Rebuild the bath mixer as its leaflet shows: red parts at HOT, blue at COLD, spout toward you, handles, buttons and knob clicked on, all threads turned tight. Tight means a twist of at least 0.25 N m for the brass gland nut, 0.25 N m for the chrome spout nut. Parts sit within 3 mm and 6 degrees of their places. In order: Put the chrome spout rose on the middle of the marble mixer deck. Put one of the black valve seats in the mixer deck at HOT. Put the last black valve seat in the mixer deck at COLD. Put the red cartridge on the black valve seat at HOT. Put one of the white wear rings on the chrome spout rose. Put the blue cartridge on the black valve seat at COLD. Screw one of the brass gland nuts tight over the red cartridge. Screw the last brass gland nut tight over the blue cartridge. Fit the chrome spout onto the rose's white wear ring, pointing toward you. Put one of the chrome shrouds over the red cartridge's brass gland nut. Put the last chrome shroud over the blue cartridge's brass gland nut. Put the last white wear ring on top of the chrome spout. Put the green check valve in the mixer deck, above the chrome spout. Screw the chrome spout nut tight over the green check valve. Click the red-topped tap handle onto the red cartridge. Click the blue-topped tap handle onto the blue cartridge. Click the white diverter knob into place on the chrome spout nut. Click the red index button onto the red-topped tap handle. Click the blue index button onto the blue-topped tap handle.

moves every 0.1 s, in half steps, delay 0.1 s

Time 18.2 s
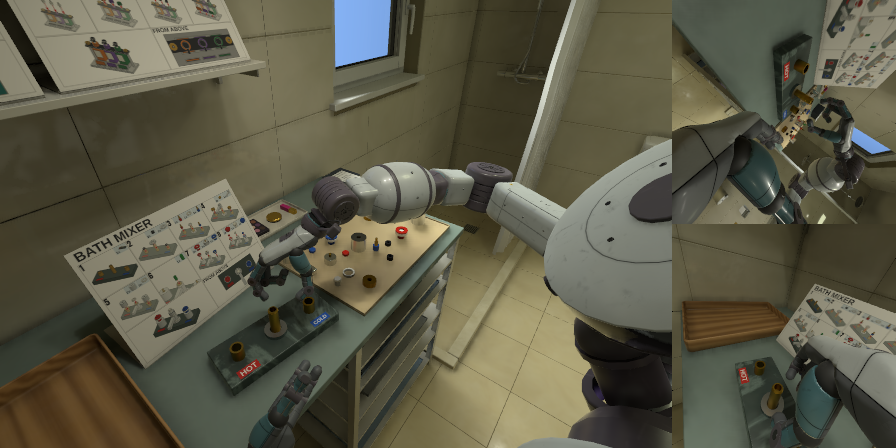C533 R471639394496596472400496501038t522518643i522598645m509554592e602608457 L485631335551447568502422437119t521514652i530370654m506370654e522705211

R585510575508498498500t500500501e602496516
R585518575508498498500e601496511
R583516574508498498500e601496507
R583520574510498497500e601500502
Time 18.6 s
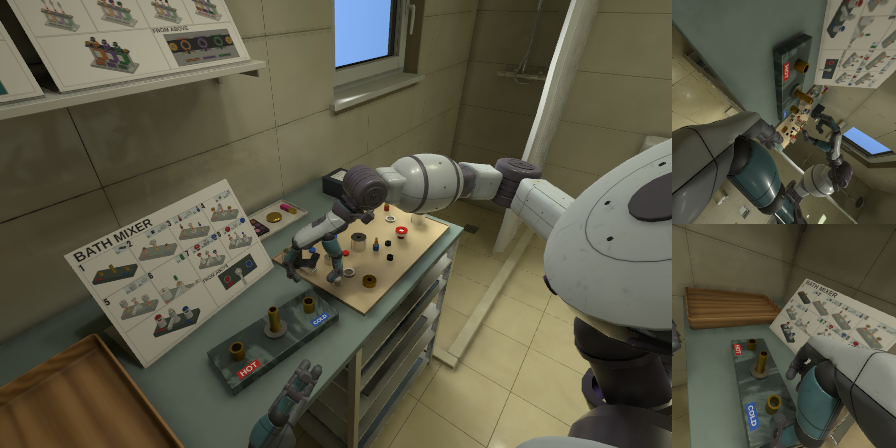C533 R489642409497597477400497500038t522518644i522598645m508555593e624607459 L485631335551447568502422437119t521514652i530370654m506370654e522705211

R585518575510498497500e598498497
R585518575510498497500e596498494 L500500500
R585518575508498498500e596498489
R584518573508498498500e599496486
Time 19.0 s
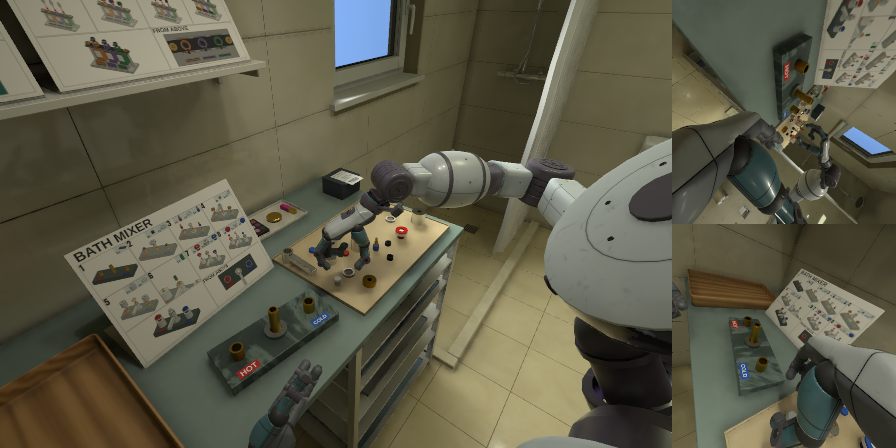C533 R506646424498599484400498498038t522518644i522598645m508555593e644607458 L485631335551447568502422437119t521514652i530370654m506370654e522705211

R584518573510500497500
R583518574511498499500
R583518574511498499500
R585518575508498498500
